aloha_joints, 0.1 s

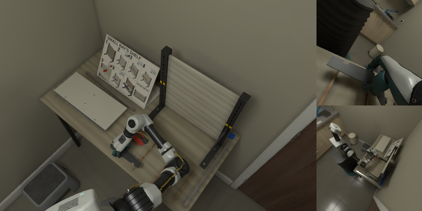R joints 13 50 93 -90 99 95, 364 -292 58, 0 4 -100, -7 100 4, 41, tips 15 19 124, 24 73 125, 6 77 125, -11 43 56, -22 42 51. Torso joints 278. Base. Camera -154 -125 1410, 41 -32 -86, -59 -81 2
[0.226, 0.877, 1.622, -1.564, 1.722, 1.651, 0.42, 0.015, 0.019, 0.124, 0.024, 0.073, 0.125, 0.006, 0.077, 0.125, -0.011, 0.043, 0.056, -0.022, 0.042, 0.051, 0.278, 0.000, 0.000, 0.000]

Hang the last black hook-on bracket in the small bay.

[0.233, 0.904, 1.590, -1.473, 1.639, 1.681, 0.27, 0.018, 0.050, 0.115, 0.022, 0.056, 0.121, 0.006, 0.062, 0.121, -0.011, 0.043, 0.055, -0.022, 0.042, 0.051, 0.278, 0.000, 0.000, 0.000]
